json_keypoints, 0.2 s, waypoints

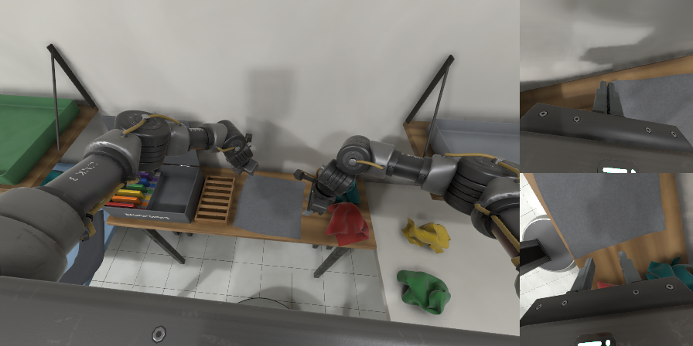R 491 -121 92, 8 18 -98, 98 -18 5, 44. L 657 120 52, 41 0 -91, -40 -90 -17, 2. Base. Head 6 54. Camera 123 7 779, 58 6 -81, 10 -99 0
{"right": {"points": [480.7, -142.0, 209.3, 459.5, -114.7, 90.0, 522.2, -126.5, 93.3]}, "left": {"points": [608.3, 120.9, 161.2, 652.7, 110.5, 49.6, 661.4, 130.3, 53.4]}, "base": [0.0, 0.0, 0.000], "head": [0.100, 0.951]}

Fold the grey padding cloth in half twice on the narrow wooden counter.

{"right": {"points": [480.6, -142.0, 209.0, 459.4, -114.7, 89.7, 522.0, -126.5, 93.0]}, "left": {"points": [599.8, 124.4, 173.0, 638.7, 107.7, 59.6, 653.9, 135.3, 65.3]}}
